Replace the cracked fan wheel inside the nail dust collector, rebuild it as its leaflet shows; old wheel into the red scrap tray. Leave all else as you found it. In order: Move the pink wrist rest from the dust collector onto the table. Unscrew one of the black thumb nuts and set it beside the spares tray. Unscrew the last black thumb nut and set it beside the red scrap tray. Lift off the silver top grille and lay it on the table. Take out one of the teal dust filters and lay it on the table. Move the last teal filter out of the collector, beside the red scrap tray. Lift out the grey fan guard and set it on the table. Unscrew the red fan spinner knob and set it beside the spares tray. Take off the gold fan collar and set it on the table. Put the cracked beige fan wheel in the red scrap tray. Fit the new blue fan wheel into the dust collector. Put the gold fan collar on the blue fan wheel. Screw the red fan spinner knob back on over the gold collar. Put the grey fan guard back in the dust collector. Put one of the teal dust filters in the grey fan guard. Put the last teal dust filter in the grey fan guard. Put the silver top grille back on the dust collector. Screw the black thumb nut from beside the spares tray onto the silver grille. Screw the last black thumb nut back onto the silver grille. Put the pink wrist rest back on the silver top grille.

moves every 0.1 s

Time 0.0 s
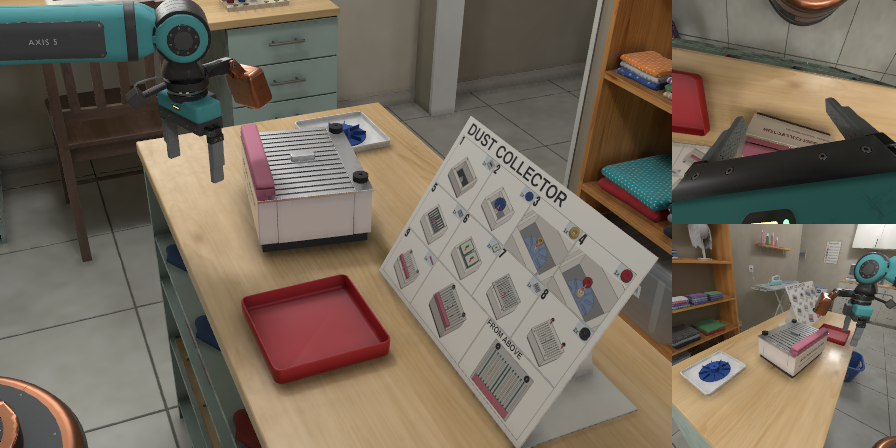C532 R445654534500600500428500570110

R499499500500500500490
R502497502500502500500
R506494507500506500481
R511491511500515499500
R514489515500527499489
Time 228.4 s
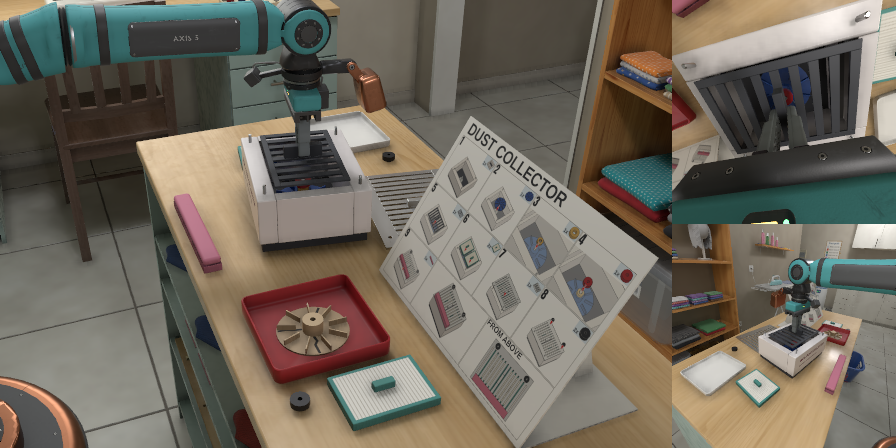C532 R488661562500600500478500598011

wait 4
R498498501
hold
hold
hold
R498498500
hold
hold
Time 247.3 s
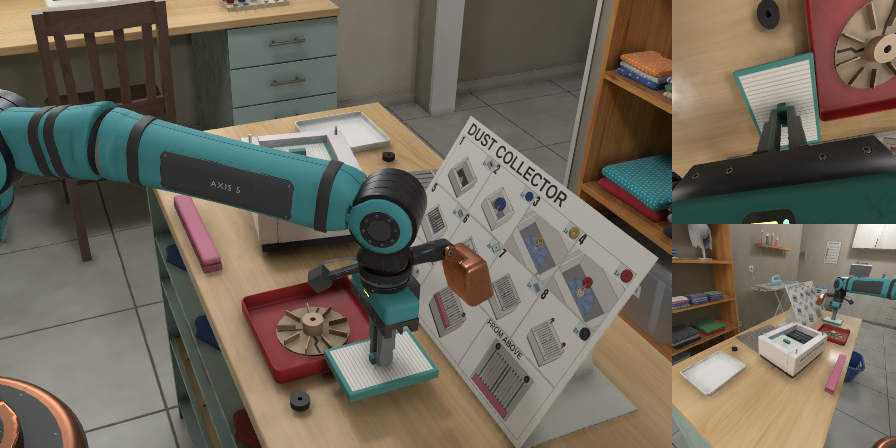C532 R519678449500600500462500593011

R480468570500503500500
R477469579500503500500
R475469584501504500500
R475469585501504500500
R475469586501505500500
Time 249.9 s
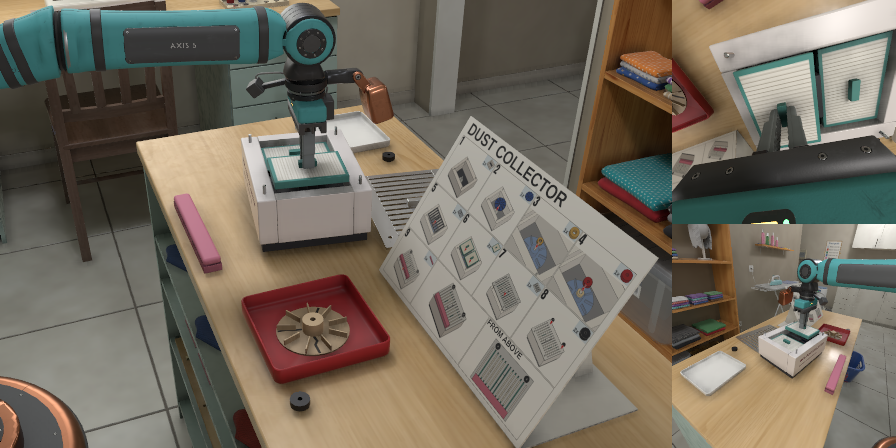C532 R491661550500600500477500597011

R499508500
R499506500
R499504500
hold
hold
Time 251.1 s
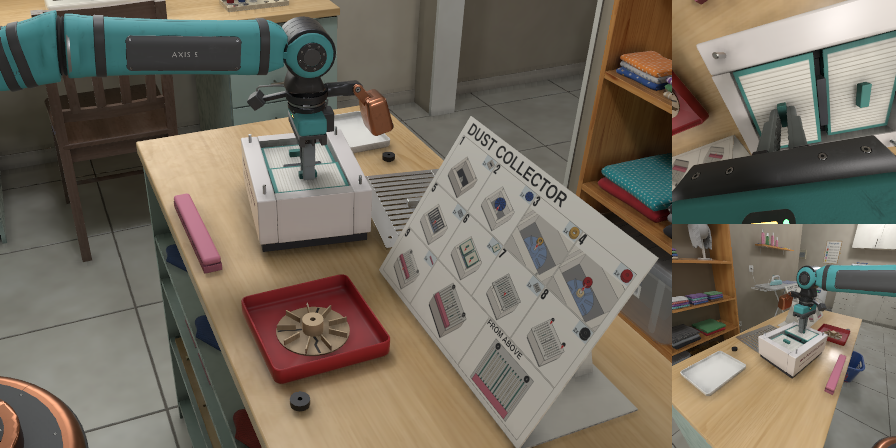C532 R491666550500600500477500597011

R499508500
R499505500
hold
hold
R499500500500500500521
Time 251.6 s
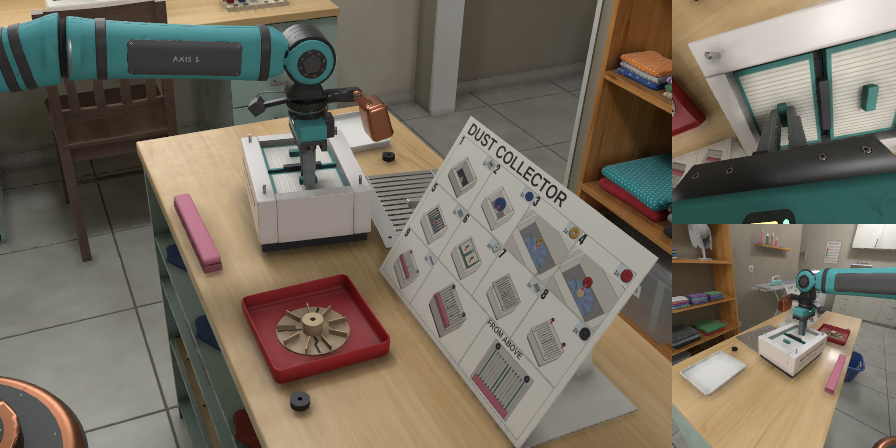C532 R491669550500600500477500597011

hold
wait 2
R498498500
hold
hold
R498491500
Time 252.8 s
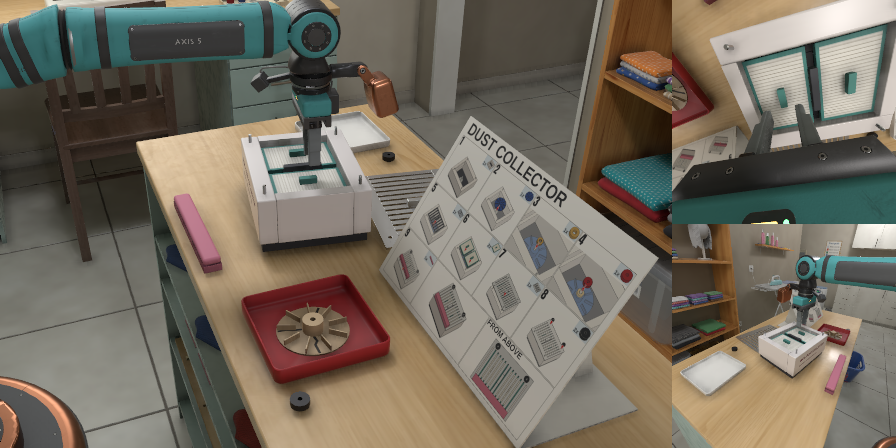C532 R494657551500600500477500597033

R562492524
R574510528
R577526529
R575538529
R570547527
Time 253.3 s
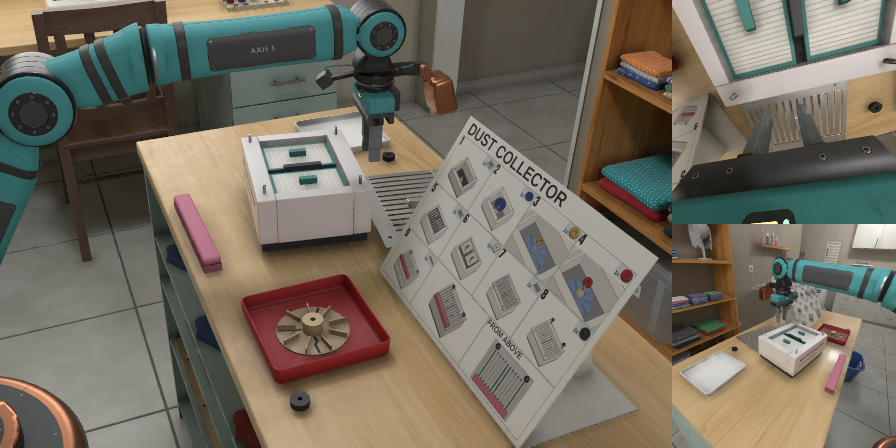C532 R522663561500600500477500597035

R564551525
R554549521
R544543517
R531532512
R521521508
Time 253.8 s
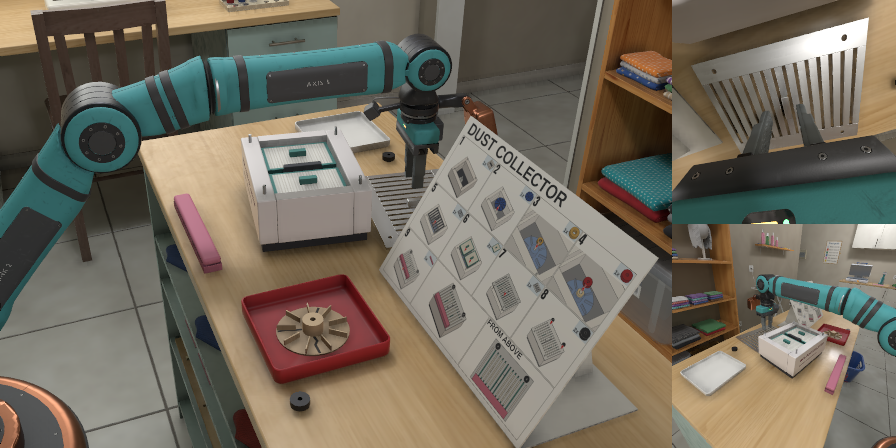C532 R541680569500600500477500597035

R511511505
hold
hold
hold
hold
R499505500
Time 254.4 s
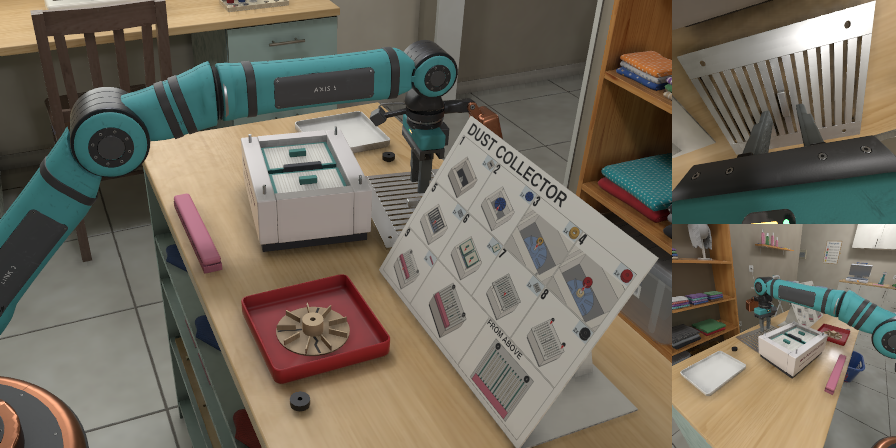C532 R543682570500600500477500597035

R499512500
R499518500500501500500
R498521500
R498520500
R498516500
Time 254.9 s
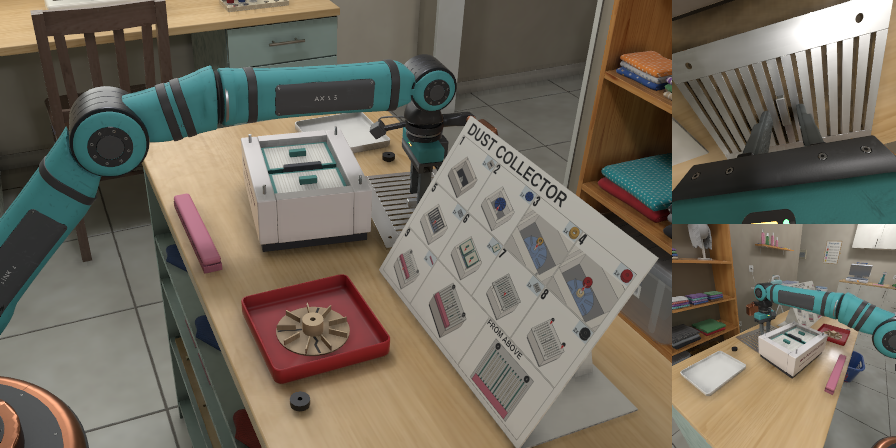C532 R543689570500600500478500598035

R498510500
R499504500
hold
hold
R499499500500500500465
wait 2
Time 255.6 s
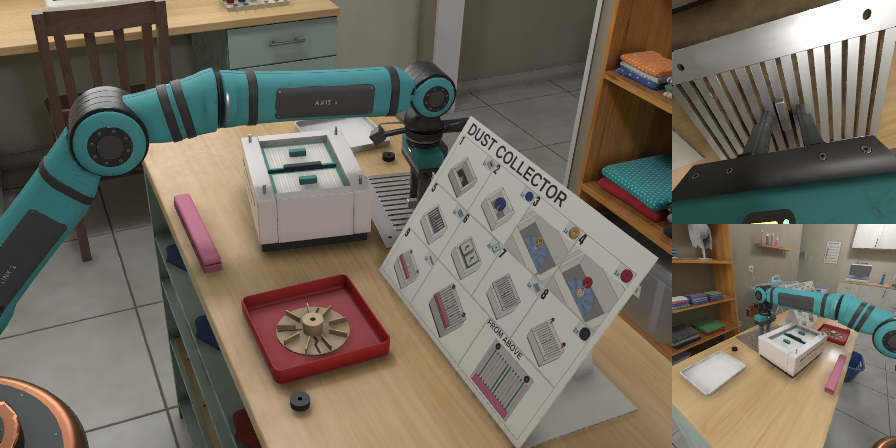C532 R543692570500600500478500598035

hold
hold
hold
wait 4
R498491500
R498482500
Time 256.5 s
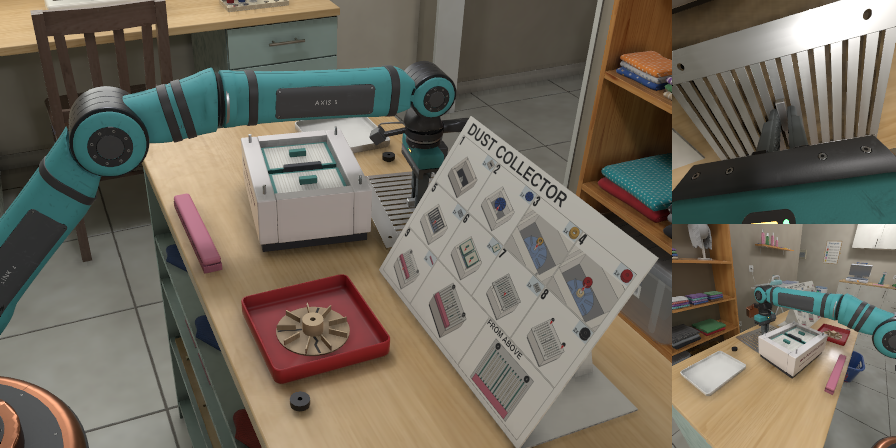C532 R543691570500600500478500598012

R498464500
R497445500
R496428500
R495419499
R493421499
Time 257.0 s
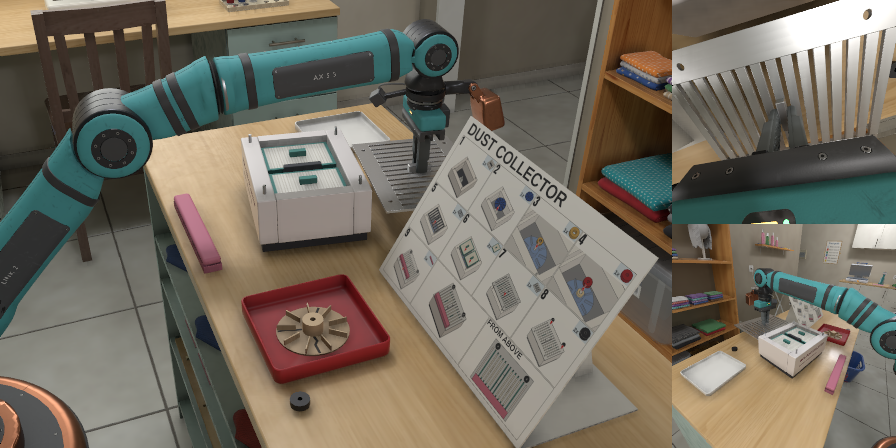C532 R542670570500600500478500598012

R489431498
R473450497
R454467495
R434477493
R421482491500500499500
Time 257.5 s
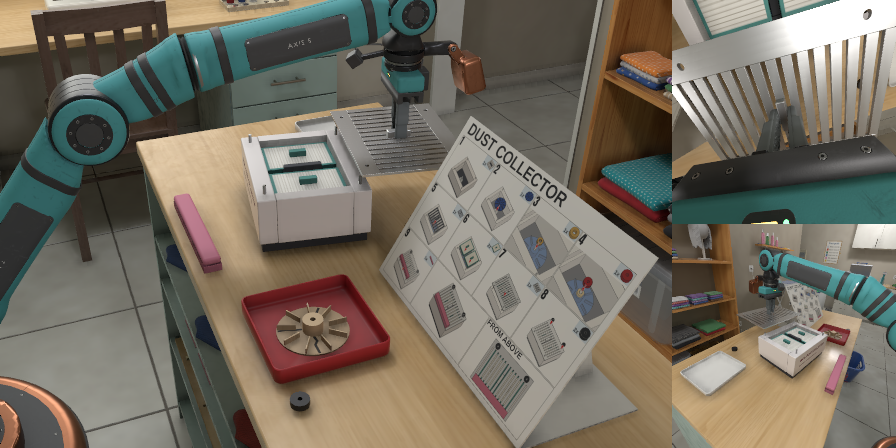C532 R529654568500600500478500598012

R414486489
R412489489
R415493489
R422497491
R437505493
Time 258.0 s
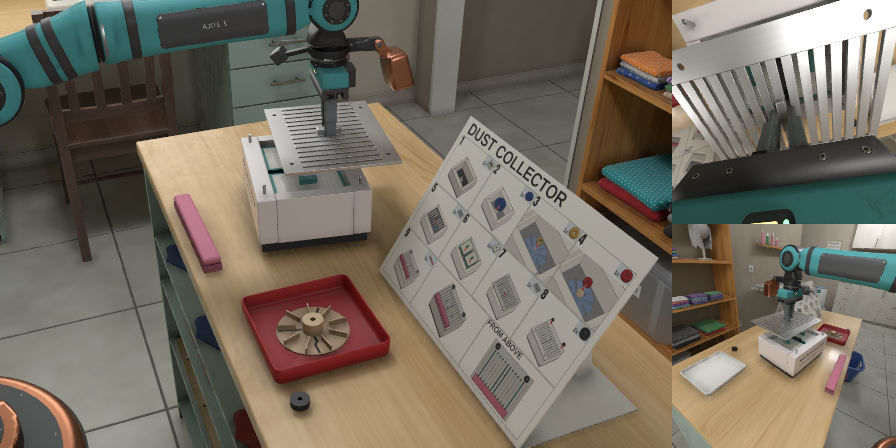C532 R497652564501600500478500598012

R453512495
R471515496
R485514498
R493508499
hold
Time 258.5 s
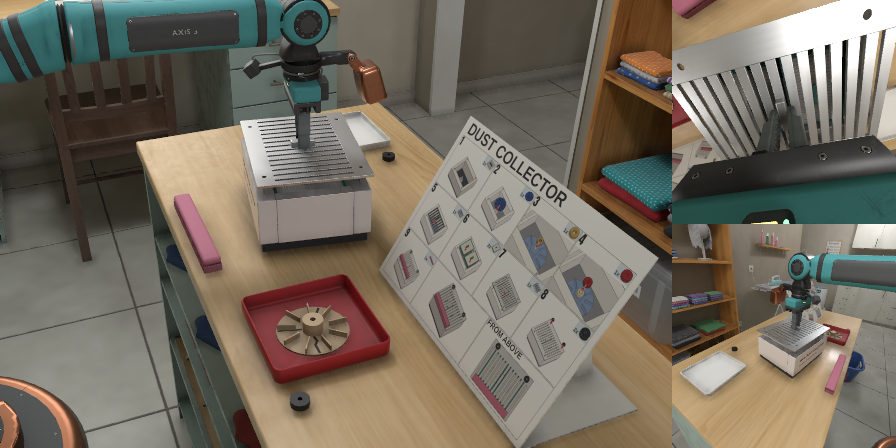C532 R488657563500600500478500598012

hold
hold
hold
R498501500
R498504500
R498506500
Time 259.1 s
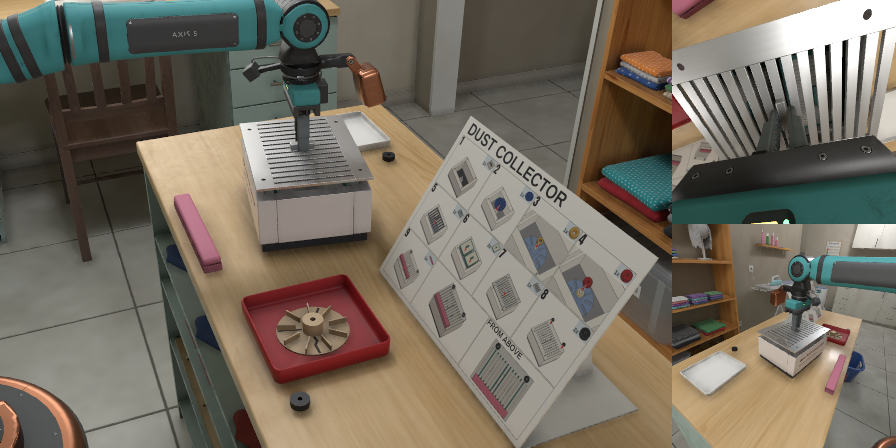C532 R488659563500600500478500598012

R499505500
R499503500
R499501500
hold
hold
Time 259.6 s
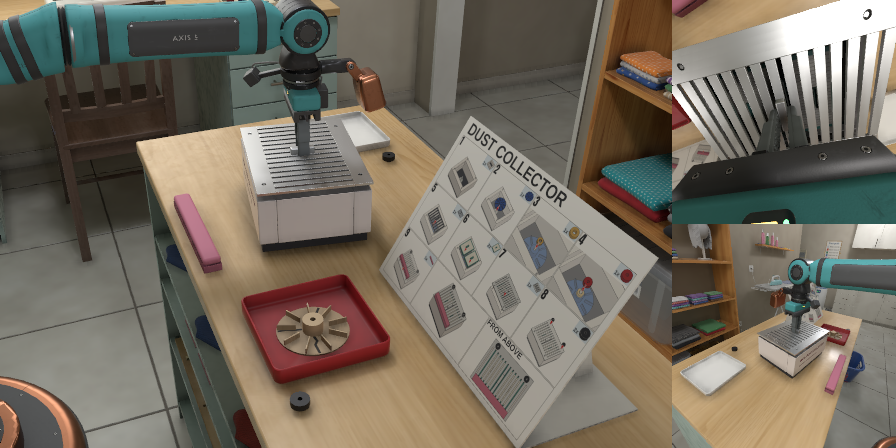C532 R488661563500600500478500598012

hold
R498502500
R498506500
R499508500
R499507500
hold
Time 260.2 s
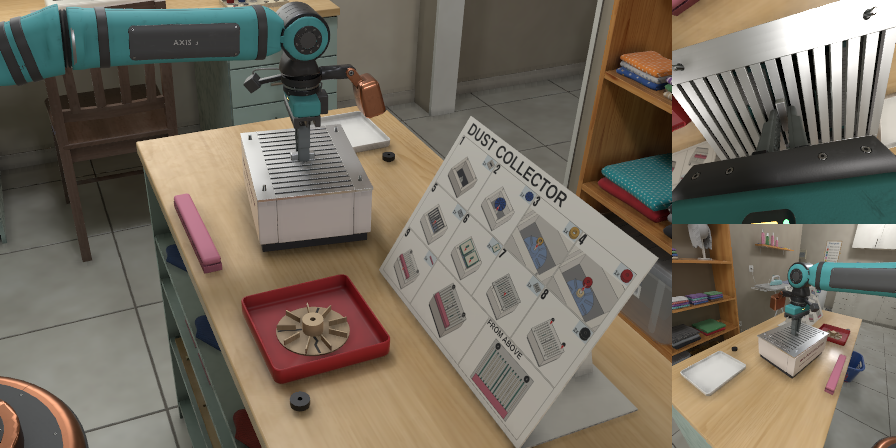C532 R488664563500600500478500598012

hold
hold
R499500500500500499522
hold
hold
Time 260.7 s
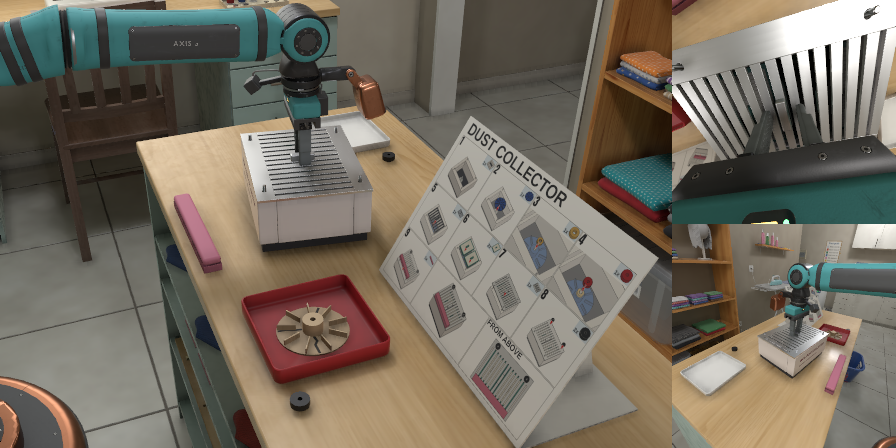C532 R488664563500600500478500598034

R498499500500500500500
hold
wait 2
R499491500
R500483501500499500503
R505472507500498500500
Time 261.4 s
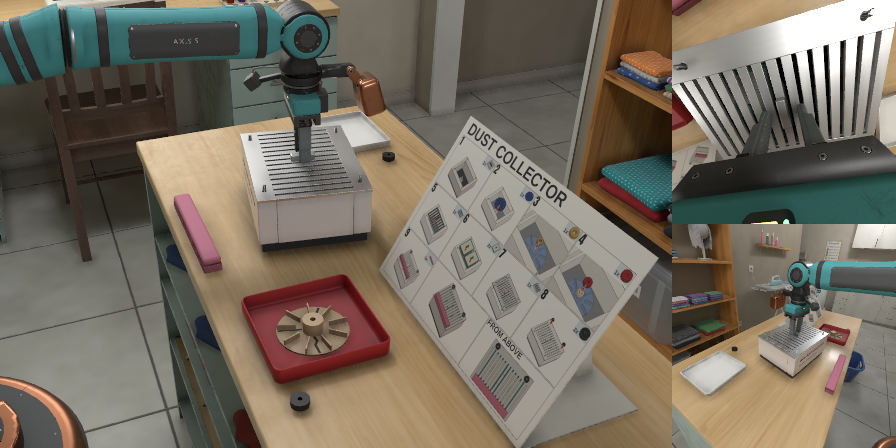C532 R488662563500600500478500598037

R511467516500494500500
R524471531500484500500
R534481545500472500505
R542492554500461500500
R544500557500454500500
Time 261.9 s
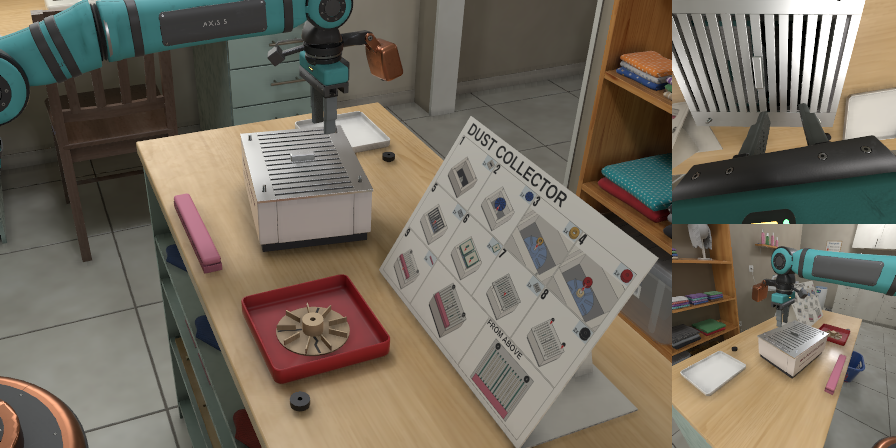C532 R499654576500600500451500587042

R544504557500450500500
R543506556500449500500
R540509553500451500500
R537513549501454500503
R533524544501455500500
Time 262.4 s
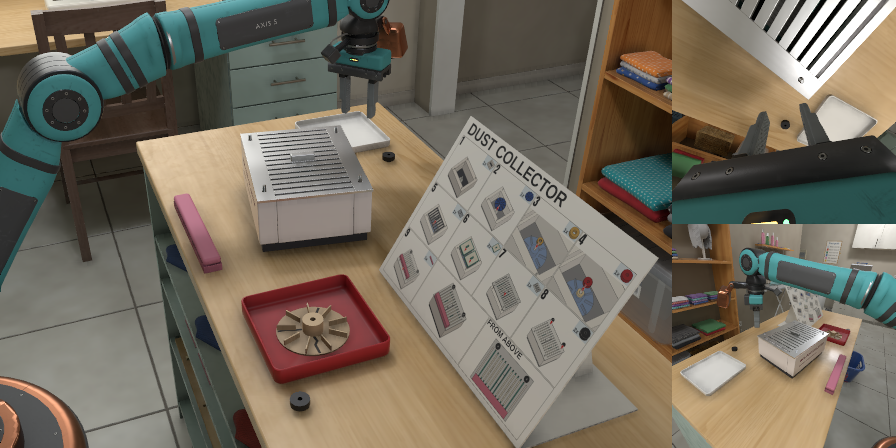C532 R515657597500600500408500539045

R531535541501454500500
R530545540500453500500
R530550538500454500500
R528548535500462500500
R524542531500472500500
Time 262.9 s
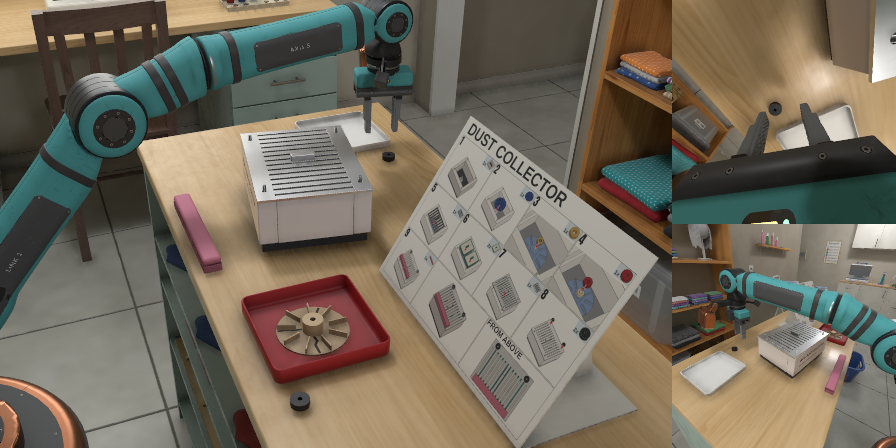C532 R527675612500600500402500482045

R517532524500484500500
R512522517500492499500
R506512510
hold
hold
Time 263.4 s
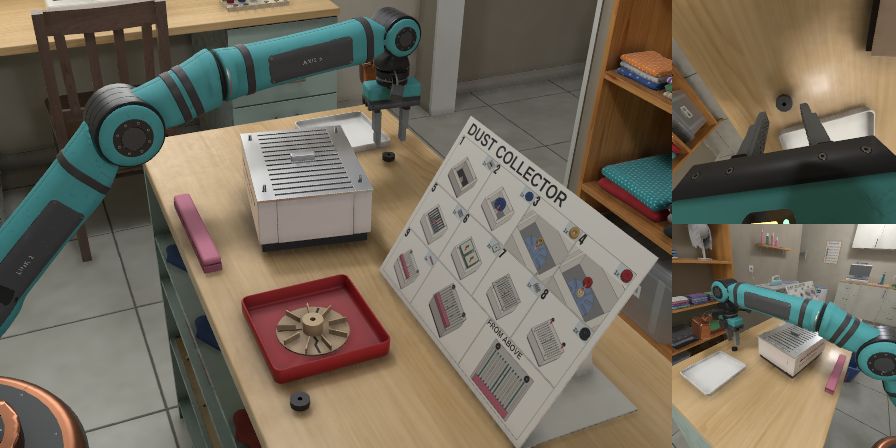C532 R531682618501600500404500472045

hold
hold
R499506500
R498514499
R498522499
R498525499
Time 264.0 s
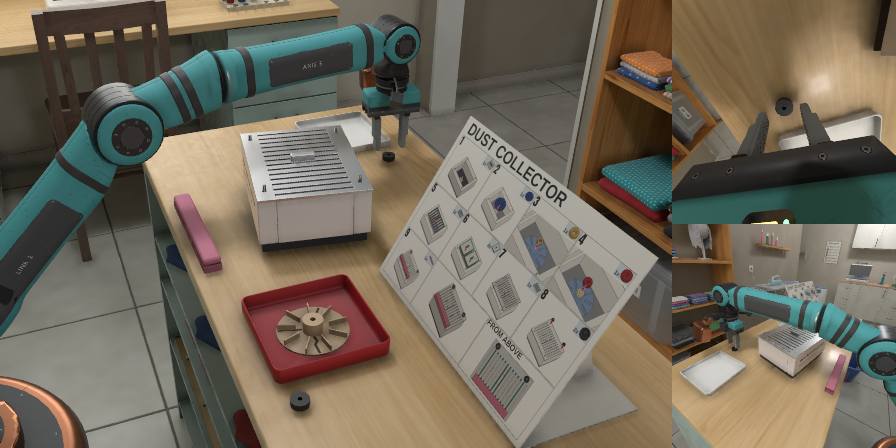C532 R531687618500600500404500472045

R499522500
R499518500
R499511500
hold
hold
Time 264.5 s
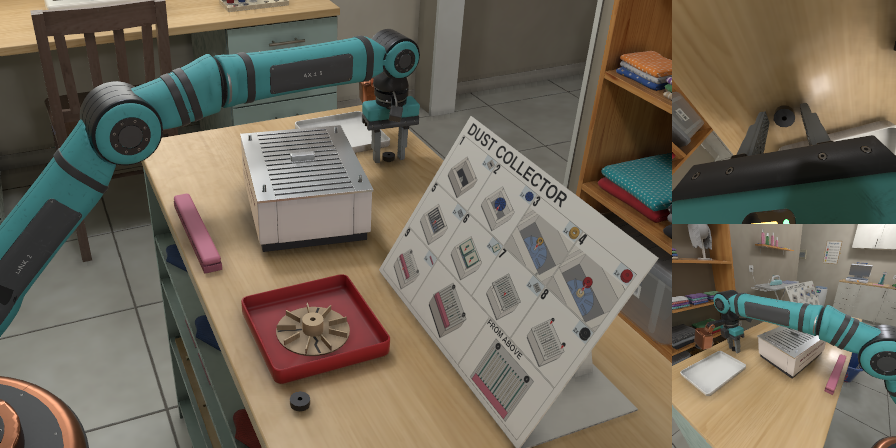C532 R531693618500600500404500472045

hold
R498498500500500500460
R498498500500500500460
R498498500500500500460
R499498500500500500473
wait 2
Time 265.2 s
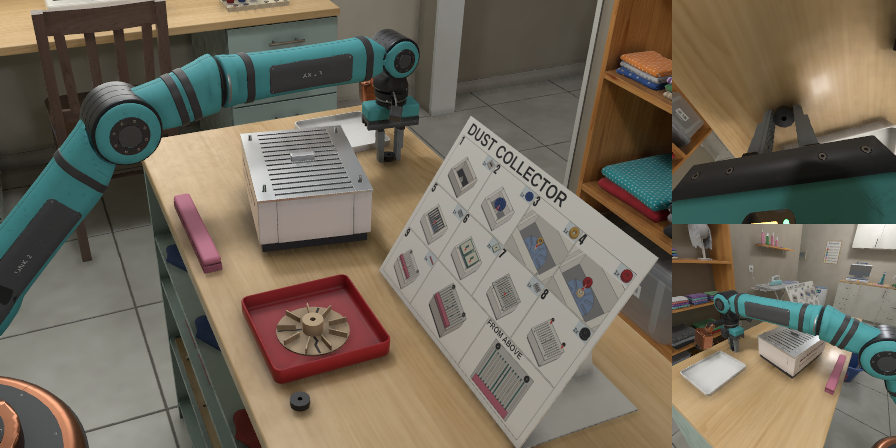C532 R531693618500600500404500472027

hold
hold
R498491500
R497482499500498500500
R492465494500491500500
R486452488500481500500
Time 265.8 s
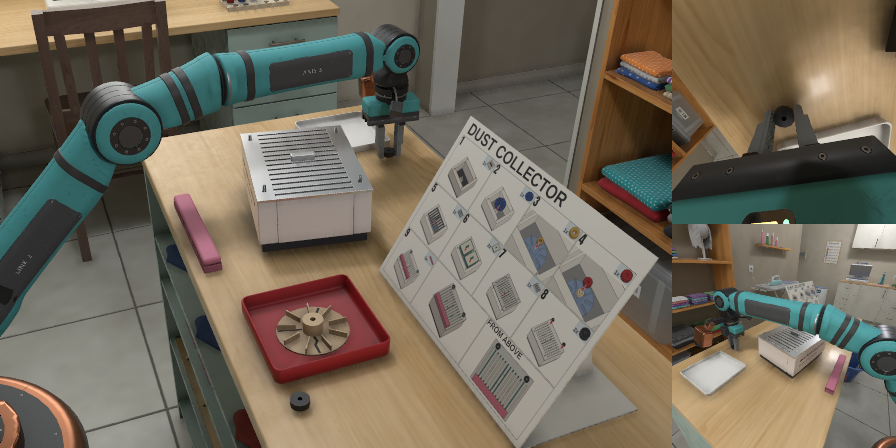C532 R531689617500600500405500470027

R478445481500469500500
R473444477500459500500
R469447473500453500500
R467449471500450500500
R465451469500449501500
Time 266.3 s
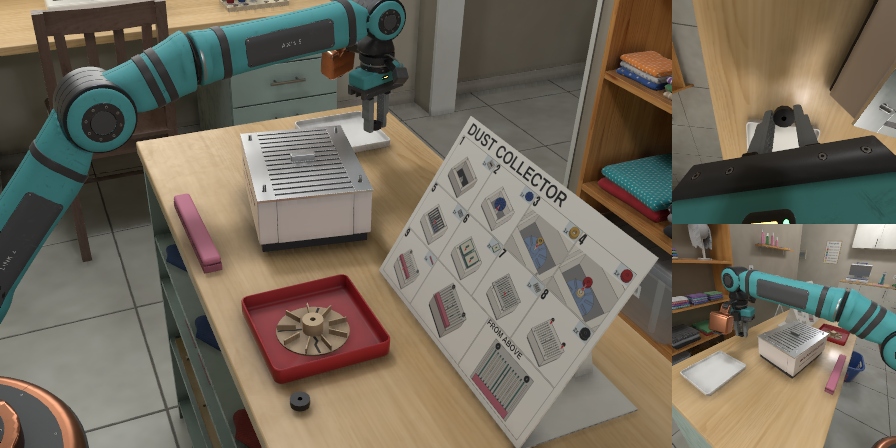C532 R522669609501600500432501427027

R463453468499449501500
R461458467499450500500
R459465465499454500500
R463482468499463500500
R470499474499475500500
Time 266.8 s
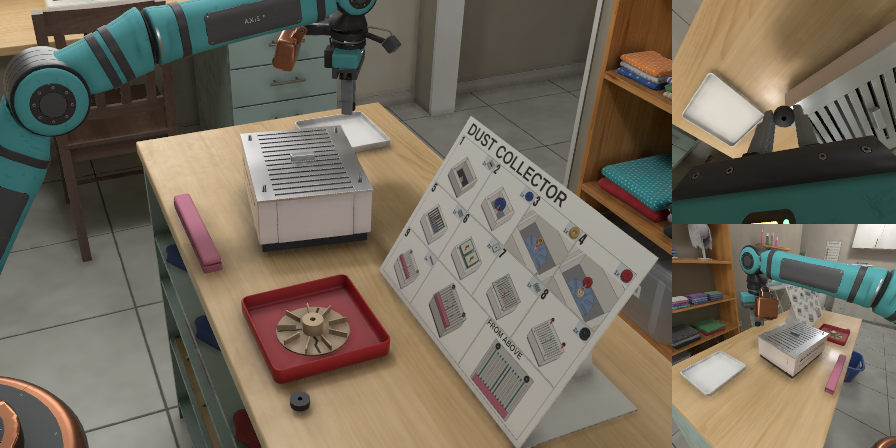C532 R508654596501600500489500401027

R481512484499486501500
R489515492
hold
R497505499500499500500
hold
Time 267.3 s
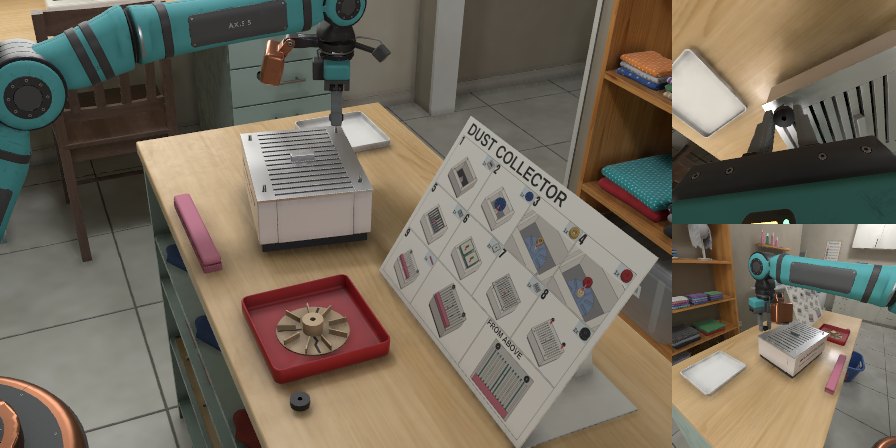C532 R503659592500600499501499400027

hold
hold
hold
R499501500
R499504500
R499506500
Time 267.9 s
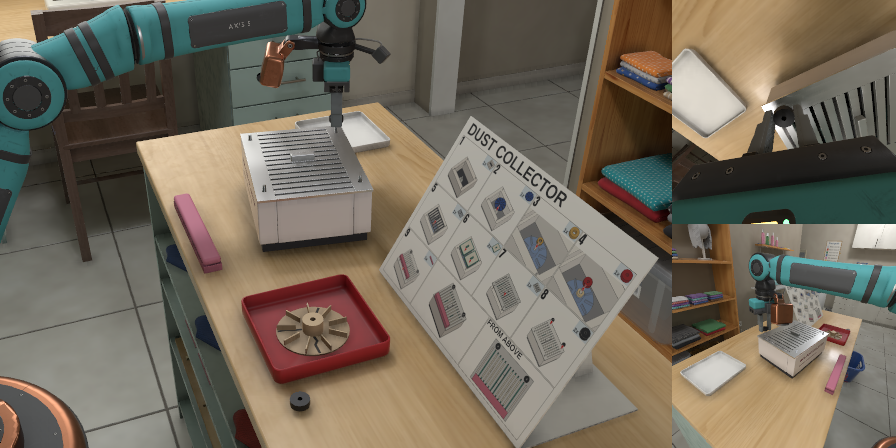C532 R503660592500600500502500400027

R498506500
R498505500
R498503500
hold
hold
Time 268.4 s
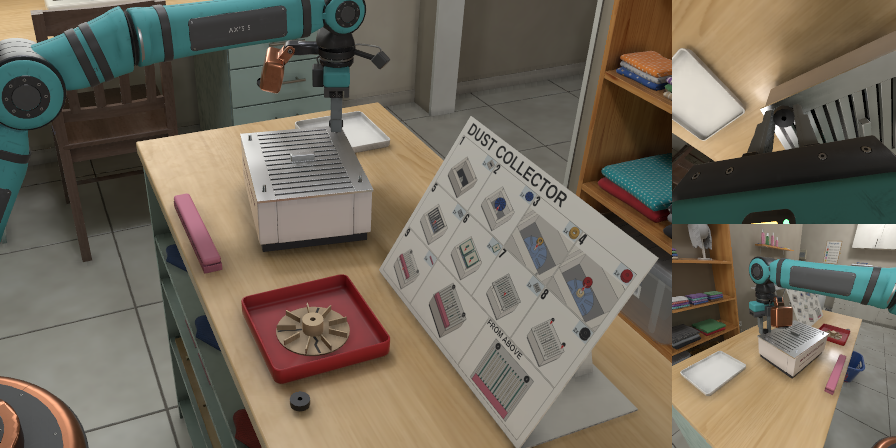C532 R503662592500600500502500400027

hold
hold
R499502500
R499504500
R499504500
hold
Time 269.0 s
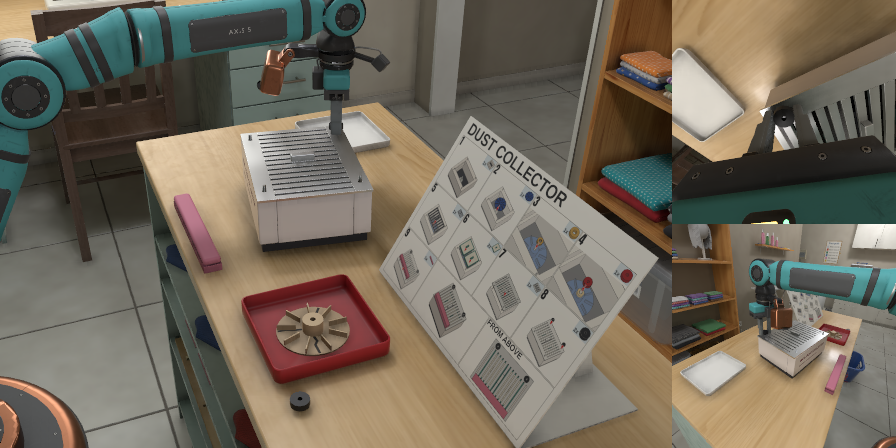C532 R503664592500600500502500400027

hold
hold
R499499500500523499500
R498499500500546499500
R498499500500567499500
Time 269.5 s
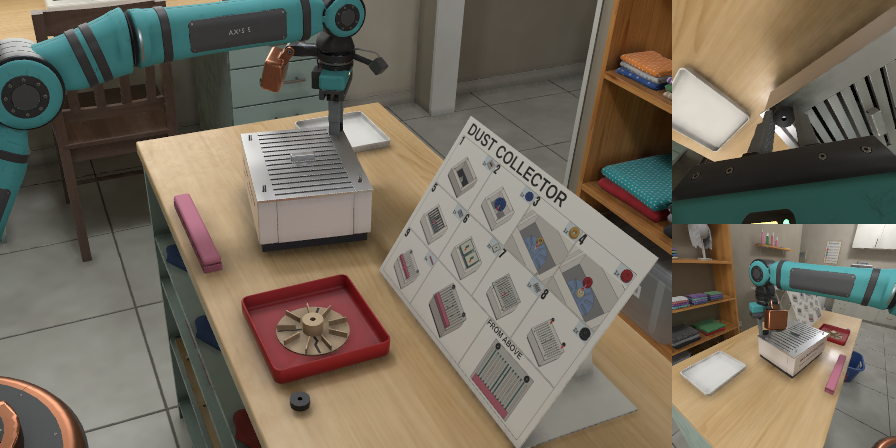C532 R503664592500600499476499403027

R498499500501575499500
R498499499501577499500
R499499499501578499500
R499499499500578499500
R499499499500578499500
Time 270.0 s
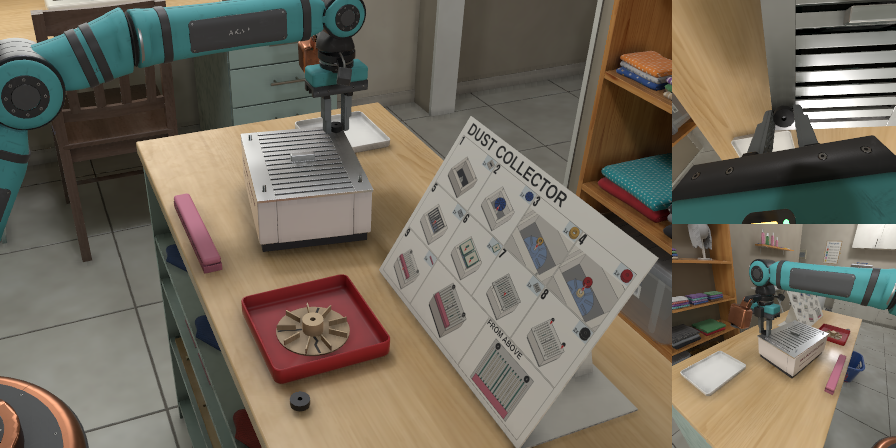C532 R503664592500600500404500471027

R499499500500578499500
R498499500500578499500
R498499500500578499500
R498499500500578499500
R499499499500578499500
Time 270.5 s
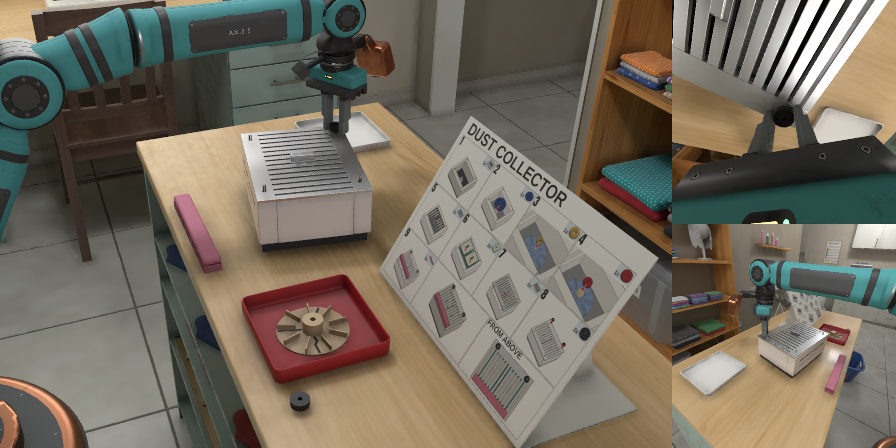C532 R503664592500600500426500568027

R499499499500578499500
R499499499500579499500
R499499499500579499500
R498499500500578500500
R498499500499578500500
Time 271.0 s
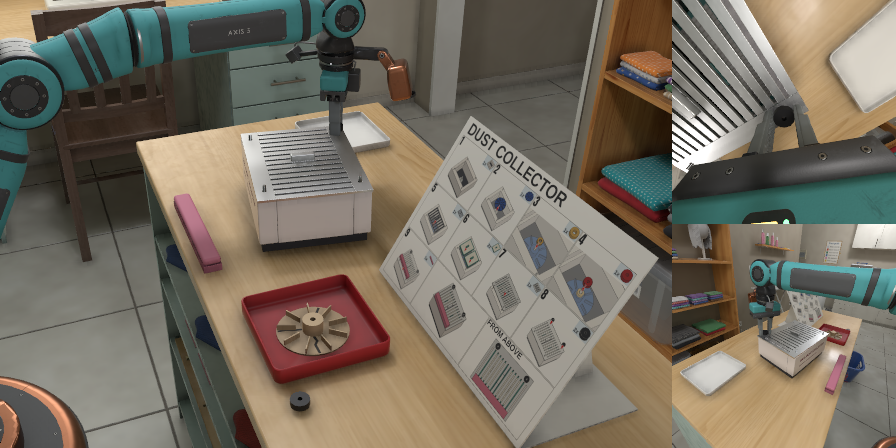C532 R503664592500600501521499598027

R498499500500578500500
R498499500500578500500
R498499499500578500500
R499499499500578500500
R499499499500578500500
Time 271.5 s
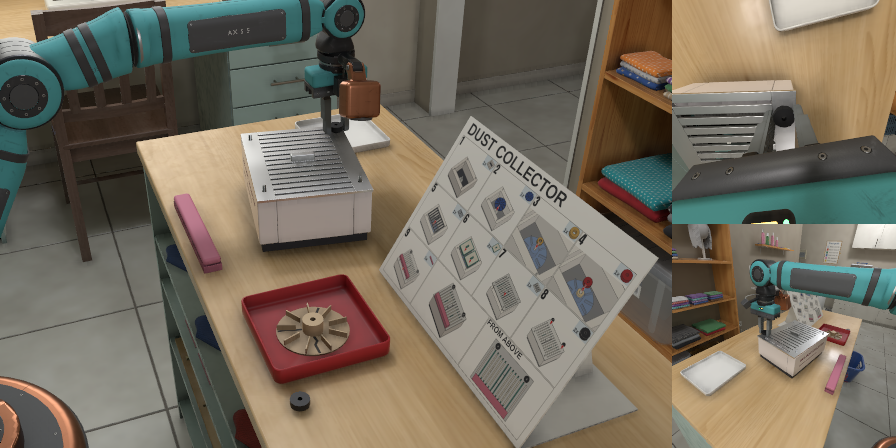C532 R503664592500600500595500531027

R498499499500575500510
R498499499500555500500
R498499500500533500500
hold
R499499501500501500500
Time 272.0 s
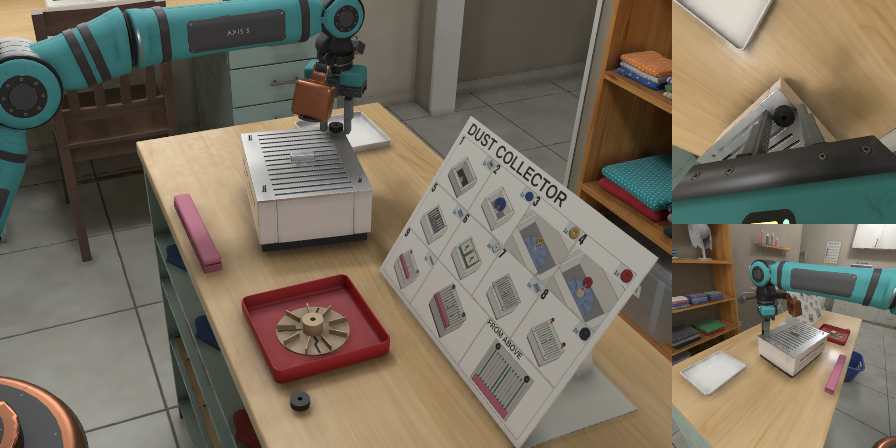C532 R503664592501600500596500472037

R499498500500478500500
R499497500500454500500
R499497500500435500500
R499497500500426500500
R498498500500423500500
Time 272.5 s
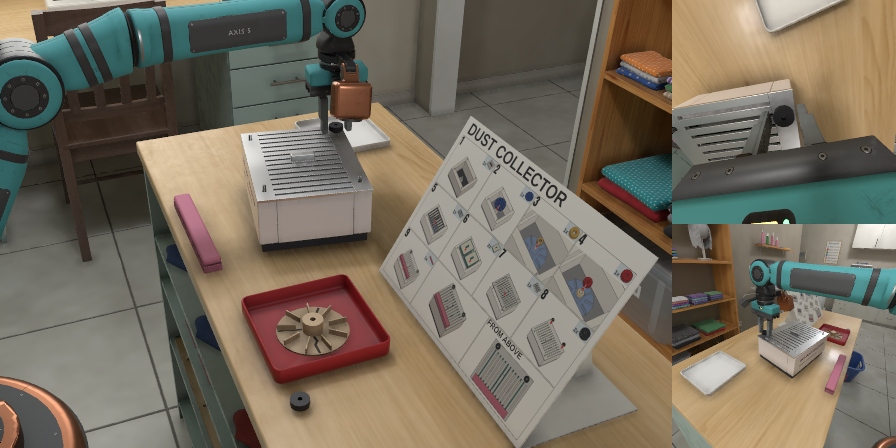C532 R503664592500600500593500537037

R498498500500422500500
R498498500500422499500
R499498500500421499500
R499498500500421499500
R498499500500422499500
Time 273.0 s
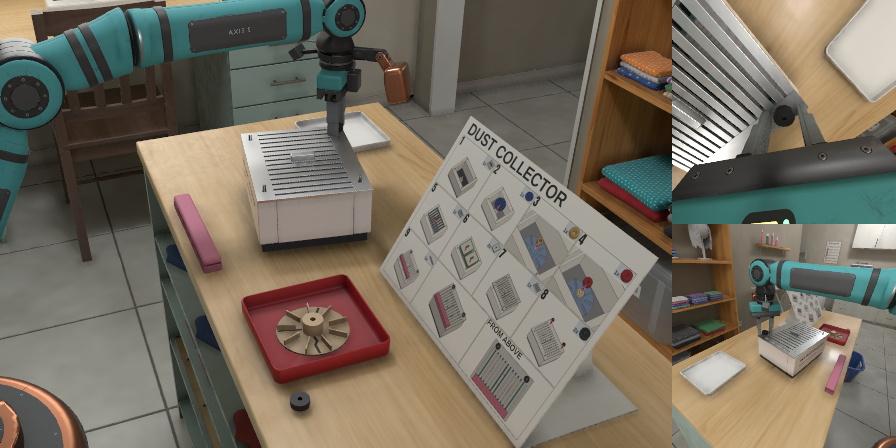C532 R503663592500600500514500599037

R498499500500422500500
R498499499500422500500
R499498499500422500500
R499498500500422500500
R499498500500422500500
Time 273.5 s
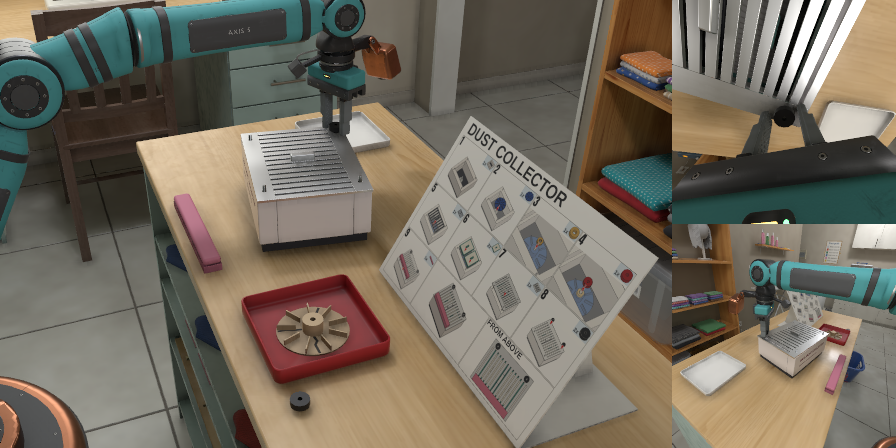C532 R503664592500600500422500563037

R499498500500422500500
R499499500500422500500
R499499500500422500500
R498499500500422500500
R498498500500422500500
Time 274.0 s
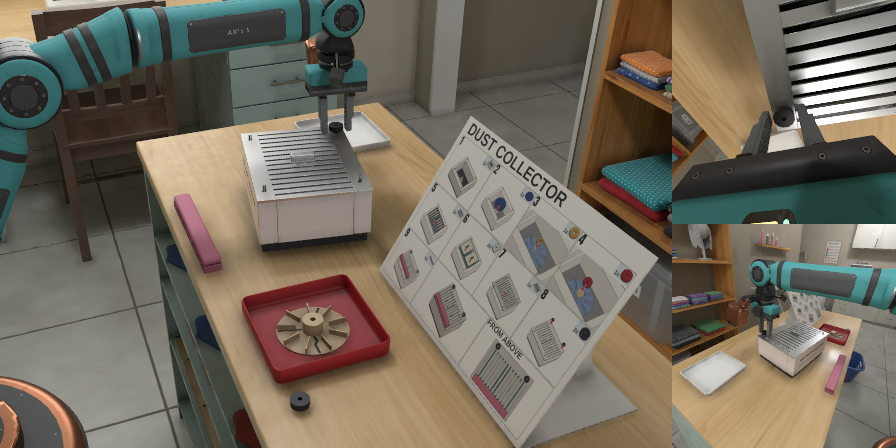C532 R503664592501600500407501464037

R498498500500422501500
R499498500500422501500
R499498500499421500500
R499499500499425500500
R498498500499445500500
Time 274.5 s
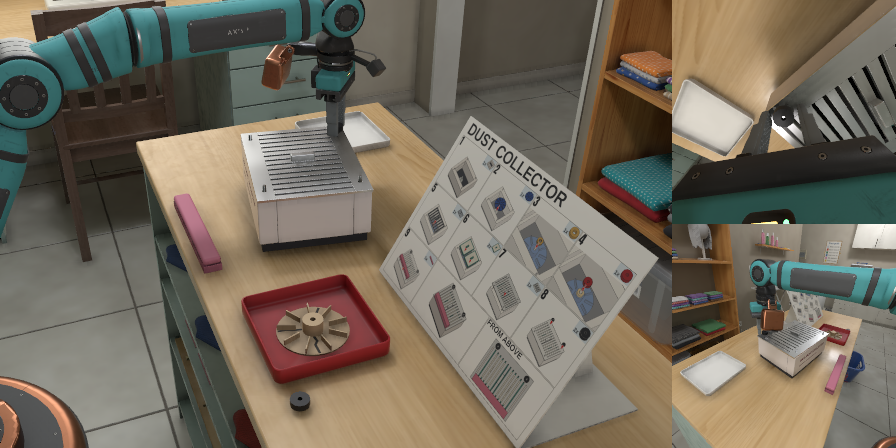C532 R503664592500600500483500401037

R498498500500468500500
hold
R499499500500496500500
hold
R499499500
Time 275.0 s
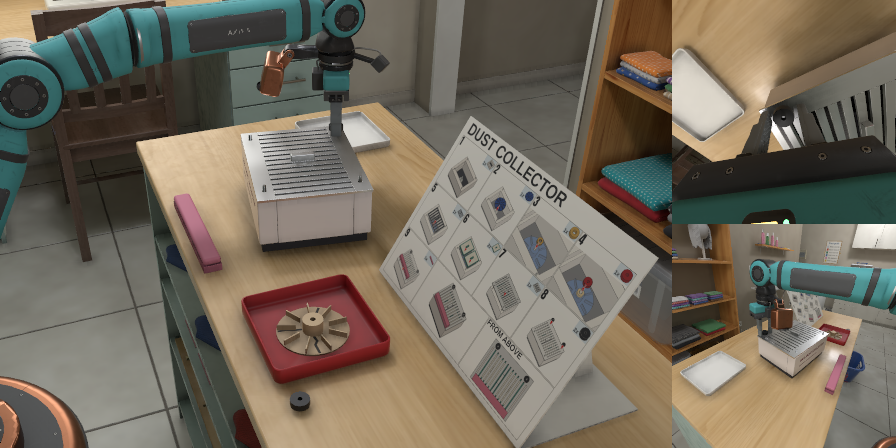C532 R503664592500600500502500400037

R499498500500500500463
hold
hold
hold
R498498500500504500500
R498499500500523500500
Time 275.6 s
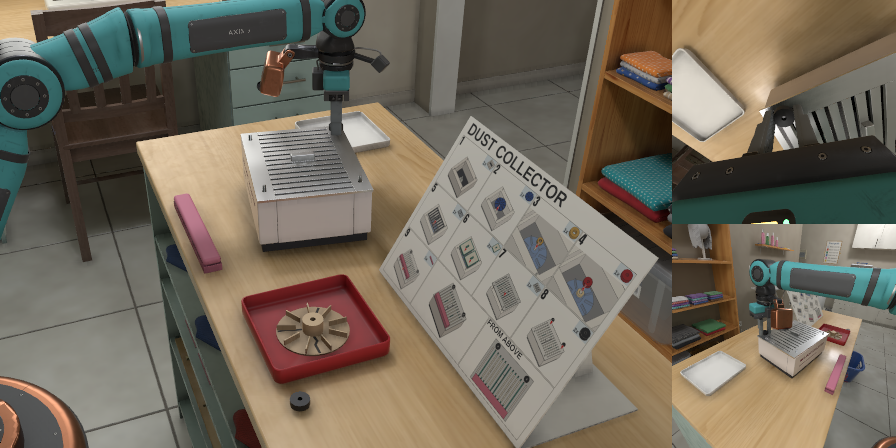C532 R503664592500600500501500400027

R498499500500546500500
R498499500500564500500
R498499500500574500500
R498499499500577500500
R498499499500578500500
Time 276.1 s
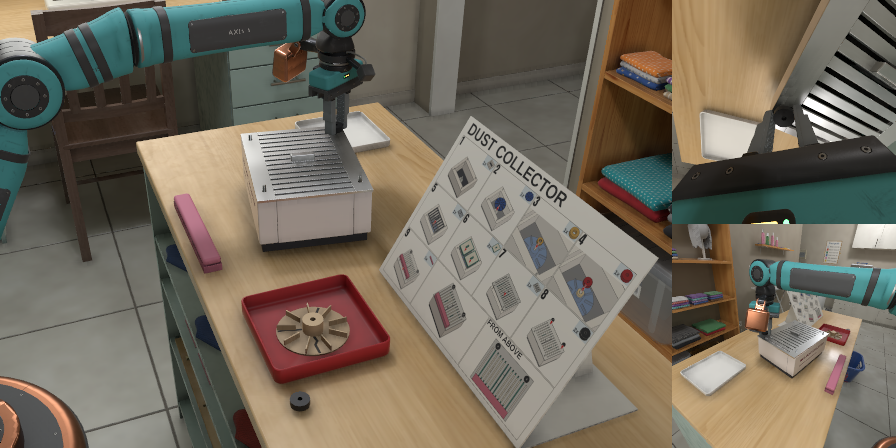C532 R503664592500600500432500427027

R498499499500578500500
R498499500500578500500
R498499500500579500500
R498499500500579500500
R498499500500579500500
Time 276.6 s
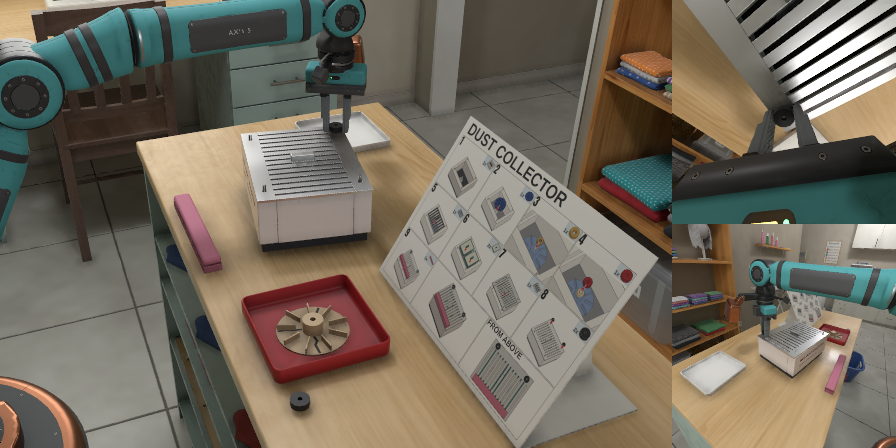C532 R503664592500600500402500522027

R498499500500578500500
R498499500500578499500
R499499499500578499500
R499499499500579499500
R499499499500579500500
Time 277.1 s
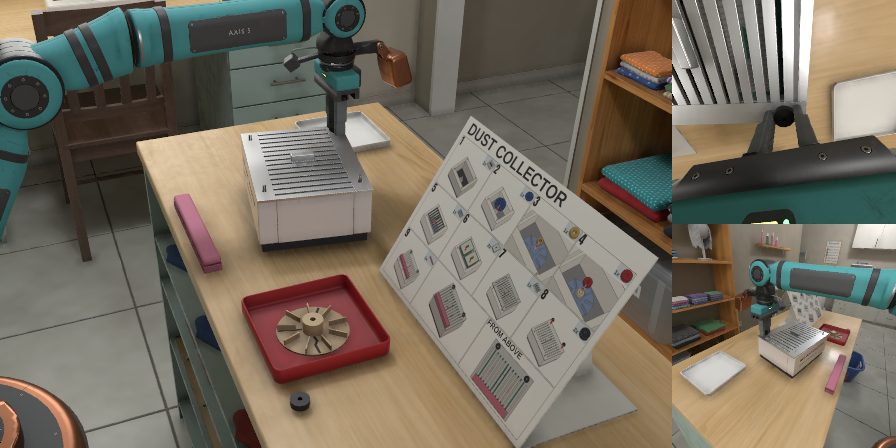C532 R503664592500600500469500595027

R498499500500579500500
R498499500500578500500
R498499500500578500500
R498499500500578500500
R498499500500578500500
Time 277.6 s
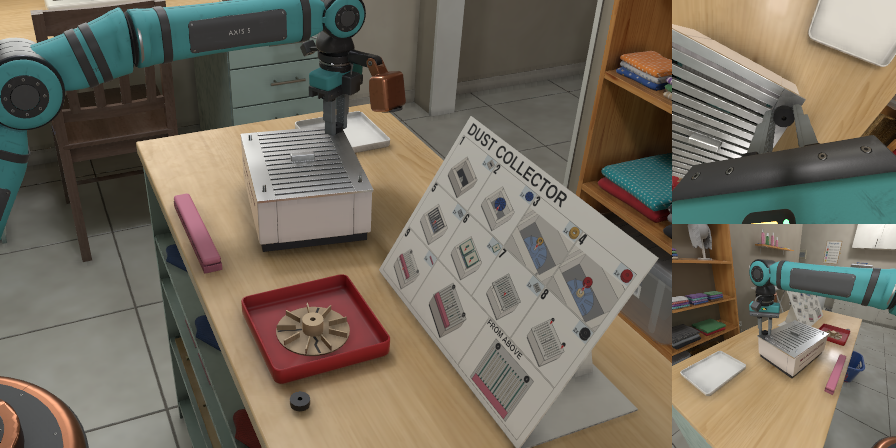C532 R503664592500600500567500574027

R498499499500578500500
R498499499500578500500
R499499499500575500510
R498499499500555500500
R499499500500533500500
